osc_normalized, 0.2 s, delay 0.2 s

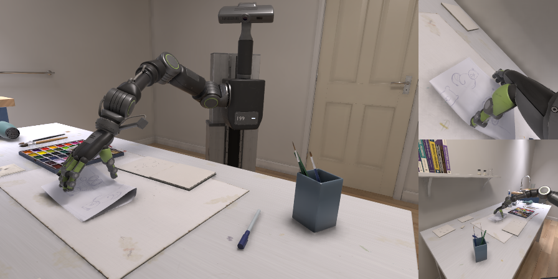R 529 -538 40, -4 4 -100, 67 -74 -5, 83, tips 18 -3 113, 25 115 100, 7 117 105, -11 117 100, -32 110 81. Camera 1197 -370 317, -95 18 -25, 18 98 2

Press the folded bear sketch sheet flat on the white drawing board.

[-0.042, 0.137, 0.045, 0.033, 0.065, -0.013, -1.00, -0.004, 0.031, 0.015, 0.000, -0.032, 0.020, 0.000, -0.035, 0.022, 0.000, -0.041, 0.022, 0.005, -0.033, 0.022]
